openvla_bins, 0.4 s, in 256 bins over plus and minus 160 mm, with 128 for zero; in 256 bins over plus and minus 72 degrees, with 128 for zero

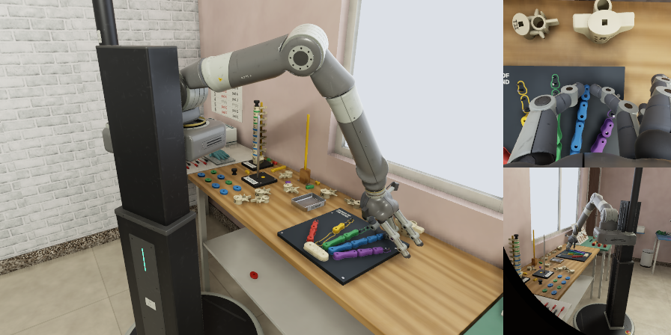R 441 217 1087, 32 79 53, 52 32 -79, 8, tips 0 -17 176, 30 114 166, 0 15 178, -30 113 166. Base. Camera 644, 0 -93 -37

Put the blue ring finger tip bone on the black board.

124 116 127 128 128 128 22 128 126 127 128 128 128 128 130 127 128 129 128 128 128 128
